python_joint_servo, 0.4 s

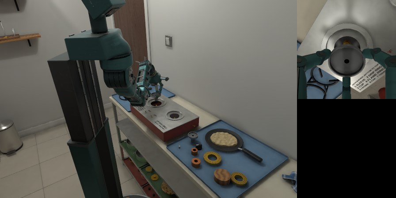R joints -91 40 84 -24 -90 -150, 113 541 156, 1 0 -100, -59 -81 -1, 69, tips 0 -43 152, 38 22 152, -36 21 152. Torso joints 710. Base. Camera 394 -732 789, -23 86 -46, 97 22 -7
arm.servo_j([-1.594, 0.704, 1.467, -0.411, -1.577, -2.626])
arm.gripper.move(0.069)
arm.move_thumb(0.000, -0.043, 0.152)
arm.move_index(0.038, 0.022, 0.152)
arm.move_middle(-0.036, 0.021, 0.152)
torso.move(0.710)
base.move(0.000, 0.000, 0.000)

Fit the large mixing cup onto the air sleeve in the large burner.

arm.servo_j([-1.593, 0.698, 1.466, -0.410, -1.567, -2.621])
arm.gripper.move(0.054)
arm.move_thumb(0.000, -0.027, 0.148)
arm.move_index(0.019, 0.008, 0.147)
arm.move_middle(-0.017, 0.010, 0.146)
